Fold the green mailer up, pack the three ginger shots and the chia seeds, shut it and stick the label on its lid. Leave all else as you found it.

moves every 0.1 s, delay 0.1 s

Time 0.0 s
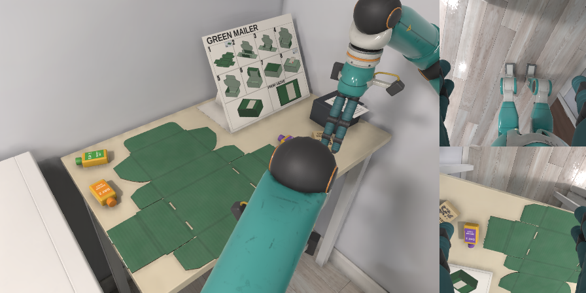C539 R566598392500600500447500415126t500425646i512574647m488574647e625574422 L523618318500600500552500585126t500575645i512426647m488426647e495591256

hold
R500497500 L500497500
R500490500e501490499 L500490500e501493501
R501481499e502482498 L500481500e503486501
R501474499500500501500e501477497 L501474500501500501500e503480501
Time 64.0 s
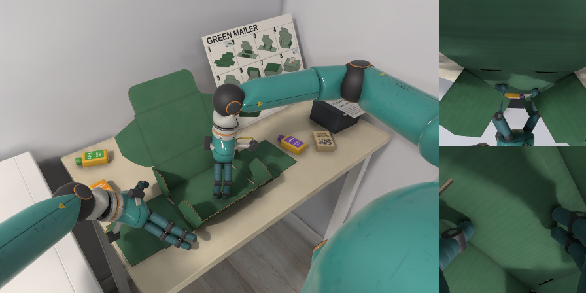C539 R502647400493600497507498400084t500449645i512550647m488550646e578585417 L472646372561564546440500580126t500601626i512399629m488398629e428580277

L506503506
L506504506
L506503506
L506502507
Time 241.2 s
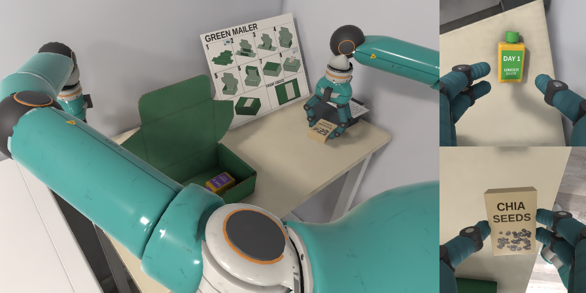C539 R571624427500600500574500433045t500469645i512531646m488531647e638578397 L412629418495599514469485594048t500533645i512468646m488468647e438562339

R491494485500518500500
R491495486499519500500
R492496486499519500500
R491495486500518500500
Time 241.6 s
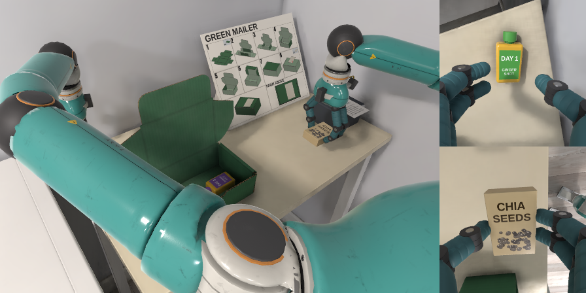C539 R567622421500600500553500415045t500469645i512531646m488531647e636577398 L412629418495599514469485594048t500533645i512468646m488468647e438562339

R491495486500518500500 L500500500
R491495486500518500500e498490500
R492495487500517500500e498484500
R495497492500511500500e499489500
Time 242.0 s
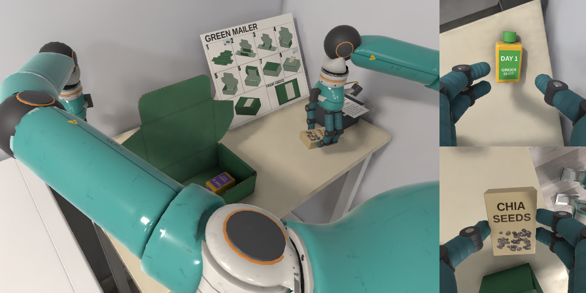C539 R564620414500600500528500404045t500469645i512531646m488531647e635576398 L412629418495599515469485594048t500533645i512468646m488468647e438562339

R498500497
hold
hold
L499511501500501500500t500505500i500495500m500495500
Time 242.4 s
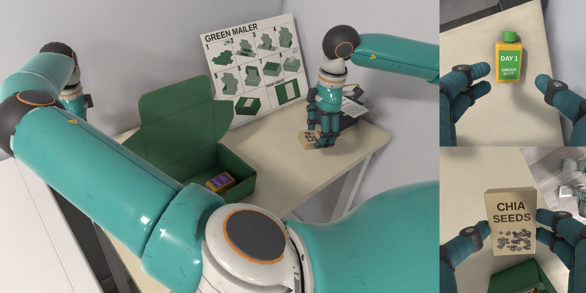C539 R562619412500600500518500402045t500469645i512531646m488531647e634573398 L412629418495599514469485594048t500533645i512468646m488468647e438562339

L498522503t500507500i500493500m500493500
L499527502500501500500
L500526501
L500521500
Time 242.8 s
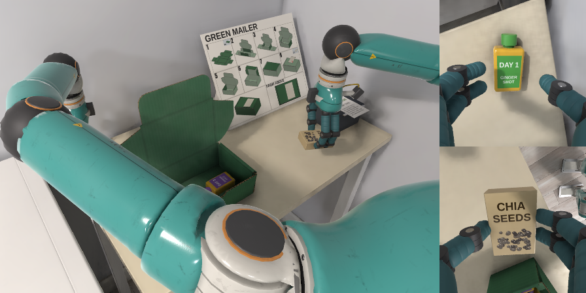C539 R562619412500600500519500402045t500469645i512531646m488531647e634573398 L412636419495599514470485594059t500539645i512463646m488463647e439566341

L500516500
L500513500
L500512500
L500508500
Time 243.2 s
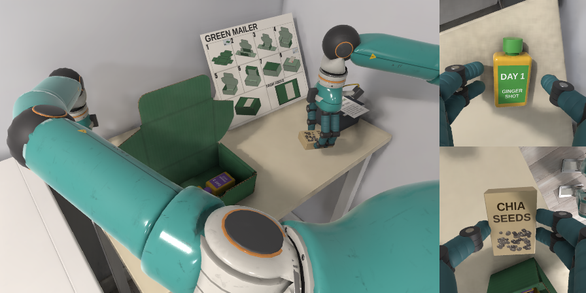C539 R562619412500600500519500402045t500469645i512531646m488531647e634573398 L412644419495599515470485594061t500540645i512461646m488461647e439570342

hold
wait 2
Lt500495500i500505500m500505500
hold
Lt500495500i500505500m500505500
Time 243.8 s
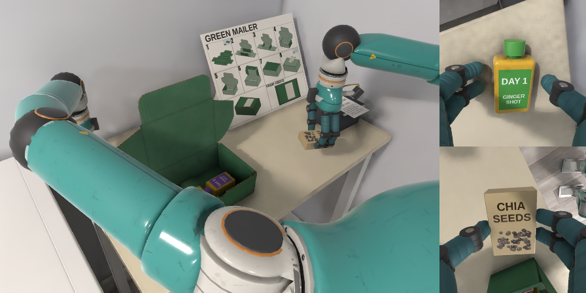C539 R562619412500600500519500402045t500469645i512531646m488531647e634573398 L412646419495599515470485594060t500539645i512462646m488462646e439571342

Lt500495500i500505500m500505500
Li500505500m500505500
Lt500496500i500505500m500505500
Lt500496500i500505500m500505500
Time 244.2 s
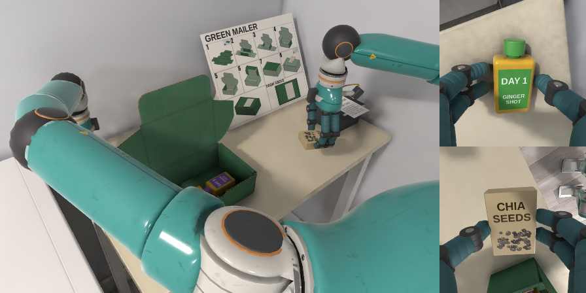C539 R562619412500600500519500402045t500469645i512531646m488531647e634573398 L412646419495599515470485594047t500533645i512468646m488468647e439571342

Lt500496500i500505500m500505500
Lt500496500i500505500m500505500
Lt500499500i500501500m500501500
Lt500495499i500504499m500504499
Lt500489497i500507498m500507498
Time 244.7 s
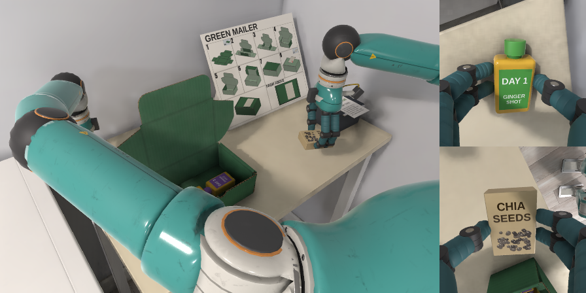C539 R562619412500600500519500402045t500469645i512531646m488531647e634573398 L412646419495599515470485594040t500530645i512473647m488473647e439571342

Lt500486496i500510497m500510497
hold
Li500511498m500510498
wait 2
L500493500
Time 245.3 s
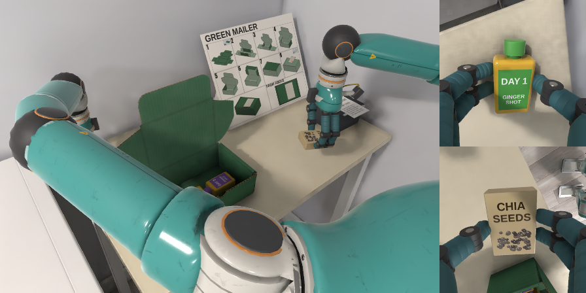C539 R562619412500600500519500402045t500469645i512531646m488531647e634573398 L412646419495599515470485594038t500528645i512473647m488473646e439571342

L500484499
L500470493
L501461485
L503463474500498499500
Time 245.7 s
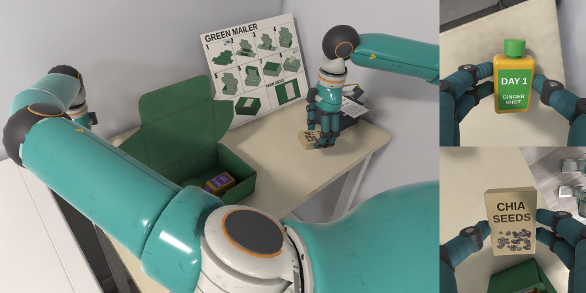C539 R562619412500600500519500402045t500469645i512531646m488531647e634573398 L412639418495599515470485594037t500528645i512474647m488474647e438567339

L505472465499497499500
L506480458498496499500
L508484454497495499500
L508487453497495499500
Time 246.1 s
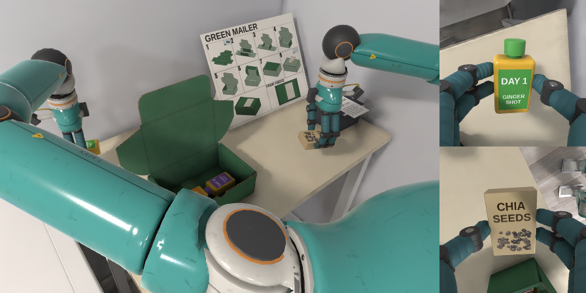C539 R562619412500600500519500402045t500469645i512531646m488531647e634573398 L414626403495599514466485593037t500528645i512474647m488474647e431558323

L510487453497495499500
L515489455497494498500
L520491457497494498500
L524493459496495498500
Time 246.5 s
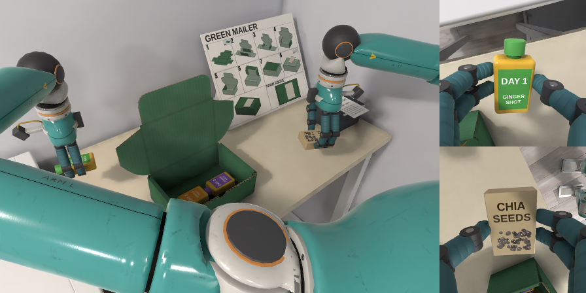C539 R562619412500600500519500402045t500469645i512531646m488531647e634573398 L420621383495599510458489590037t500528645i512474647m488474647e428554304

L528494460495495497500
L531494462495494497500
L533495466496494498500
L538497476497494498500
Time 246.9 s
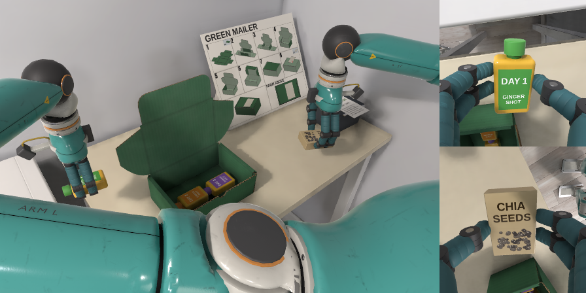C539 R562619412500600500519500402045t500469645i512531646m488531647e634573398 L432618366498600504451495587037t500528645i512474647m488474647e428553290

L543499487498494499500
L546501496499495499500
L548502503500495499500
L546504511501496500500
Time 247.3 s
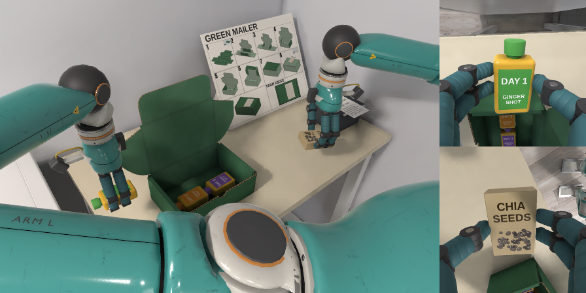C539 R562619412500600500519500402045t500469645i512531646m488531647e634573398 L451617360498600502443497582037t500528645i512474647m488474647e429553288

L544506518503497502500
L541508525504498503500e504497546
L540509529505498503500
L539508531506498503500
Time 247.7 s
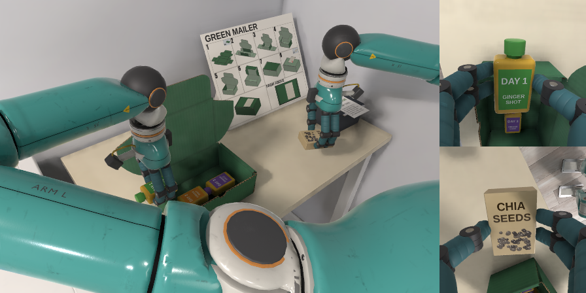C539 R562619412500600500519500402045t500469645i512531646m488531647e634573398 L468620366496600505440494580037t500528645i512474647m488474647e429552305

L536509528505498503500
L522505517504499502500
L508501506
hold
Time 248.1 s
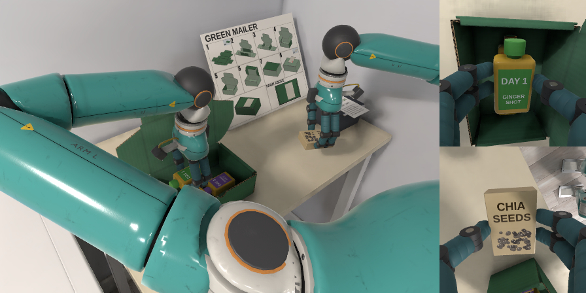C539 R562620412500600500519500402045t500469645i512531646m488531647e634573398 L483623379490599512438484577037t500528645i512474647m488474647e434552325

hold
hold
hold
L498518502
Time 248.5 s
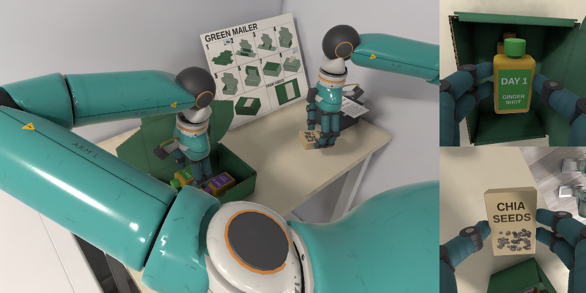C539 R562619412500600500519500402045t500469645i512531646m488531647e634573398 L484623380490599513438484577037t500528645i512474647m488474647e434552325

L496534504
L497532504
L499521502e502504506
L500515500
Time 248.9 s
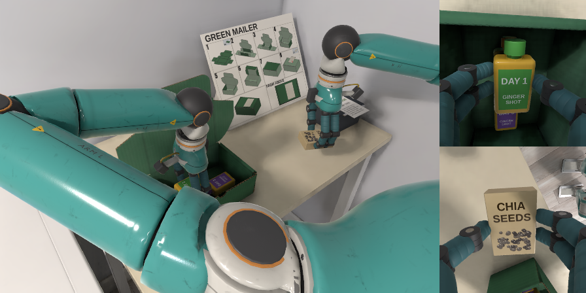C539 R562620412500600500519500402045t500469645i512531646m488531647e634573398 L482635381490599512438484577037t500528645i512474647m488474647e434556327

L500513500
L500509500
hold
L500500500
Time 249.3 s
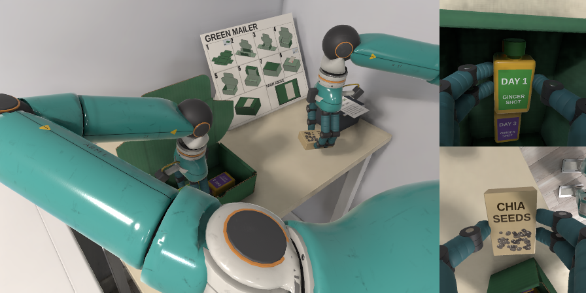C539 R562619412500600500519500402045t500469645i512531646m488531647e634573398 L482639381490599512438484577037t500528645i512474647m488474647e434558329

hold
Lt500491498i500508498m500508498
Lt500497499i500503499m500503499
Lt500501500i500499500m500499500
Lt500502500i500498500m500498500
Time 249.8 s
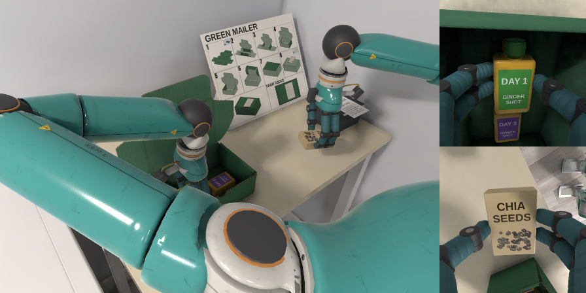C539 R562619412500600500519500402045t500469645i512531646m488531647e634573398 L482639381490599512438484577038t500529645i512473647m488473647e434558329

Lt500503500i500497500m500497500
Lt500503500i500496500m500496500
Li500497500
Lt500501500i500497500m500497500
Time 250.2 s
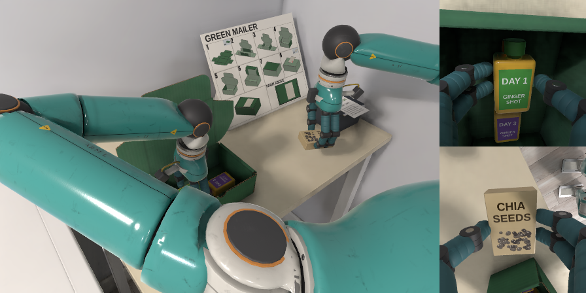C539 R562619412500600500519500402045t500469645i512531646m488531647e634573398 L482639381490599512438484577045t500532645i512470647m488470647e434558329

hold
hold
hold
L501480499
L502460497
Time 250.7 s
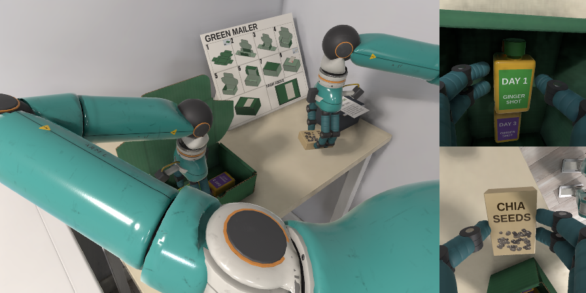C539 R562619412500600500519500402045t500469645i512531646m488531647e634573398 L482639381490599512438484577048t500533645i512468647m488468647e434558329

L504454496499502500500
L505456498498503500500
L507460501497508499500
L509463503496513498500e504487500
